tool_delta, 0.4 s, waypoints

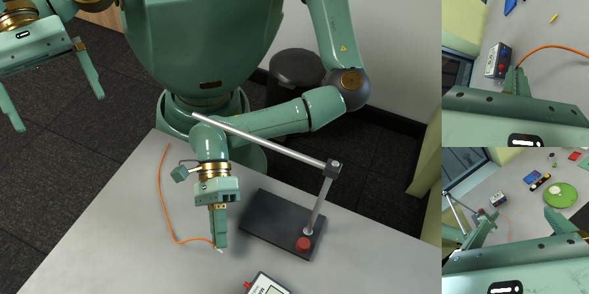R -236 422 400, 43 60 -67, -85 2 -53, 110. L 0 713 319, 8 45 -89, -44 82 37, 4. Camera 772, 0 79 61, 100 0 0

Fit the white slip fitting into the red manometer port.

R500500500500500500500 L496491527502485562498
